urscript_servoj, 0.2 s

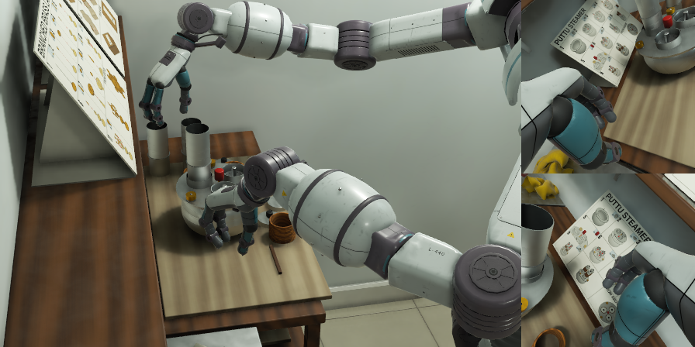R joints 75 27 -41 64 69 -75 -30, 894 -181 246, -1 0 -100, 64 77 0, 66, tips 21 14 153, 34 101 155, 9 101 155. L joints 54 63 -44 111 64 -61 11, 660 304 206, 0 0 -100, -87 49 0, 33, tips 22 -31 153, 34 -84 155, 9 -84 154. Torso joints 540. Base. Camera 452 1608 1174, 10 -85 -52, -99 -12 1
servoj([1.3052, 0.4654, -0.7139, 1.1135, 1.2036, -1.3014, -0.5214]) # right
rq_move(113) # right
set_thumb([0.021, 0.014, 0.153]) # right
set_index([0.034, 0.101, 0.155]) # right
set_middle([0.009, 0.101, 0.155]) # right
servoj([0.9389, 1.0950, -0.7677, 1.9385, 1.1252, -1.0573, 0.1842]) # left
rq_move(185) # left
set_thumb([0.022, -0.031, 0.153]) # left
set_index([0.034, -0.084, 0.155]) # left
set_middle([0.009, -0.084, 0.154]) # left
set_torso([0.540])
set_base([0.000, 0.000, 0.0000])

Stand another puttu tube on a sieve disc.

servoj([1.3298, 0.4415, -0.7022, 0.9416, 1.2127, -1.2608, -0.6502]) # right
set_middle([0.009, 0.102, 0.154]) # right
servoj([0.9384, 1.0953, -0.7675, 1.9378, 1.1266, -1.0566, 0.1833]) # left
set_index([0.034, -0.085, 0.155]) # left
set_middle([0.009, -0.084, 0.155]) # left
set_base([0.000, 0.000, -0.0002])
